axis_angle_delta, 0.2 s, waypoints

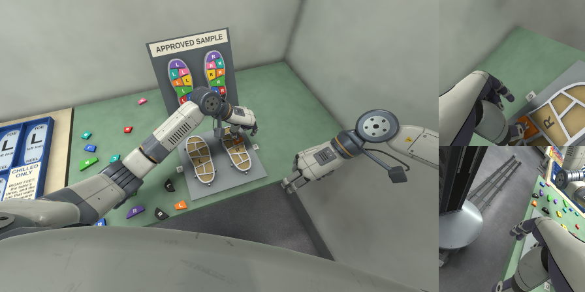R 364 -188 107, 0 1 -100, -49 87 1, 86, tips 15 -4 124, 24 98 126, 6 98 126, -10 40 66, -22 39 60. L 538 -8 56, 5 -13 -99, -33 93 -14, 24, tips 15 -19 124, 15 -74 125, 7 -43 74, -10 -40 66, -22 -40 59. Base. Head 10 57. Camera 116 12 625, 53 9 -84, 17 -99 0

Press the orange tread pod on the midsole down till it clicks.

right position: 0.1 0.0 -0.1; rotation: 0.12 0.99 0.03 0.1; gripper: 8.7; thumb: 0.0 0.0 0.0; index: 0.0 0.0 0.0; middle: 0.0 0.1 0.0; ring: 0.0 0.0 0.0; little: 0.0 0.0 0.0
left position: -0.1 0.1 -2.0; rotation: 0.48 0.86 -0.16 0.4; thumb: 0.0 0.0 0.0; middle: 0.0 0.0 0.0; ring: 0.0 0.0 0.0; little: 0.1 0.1 0.1
base: 0.0 0.0 0.0
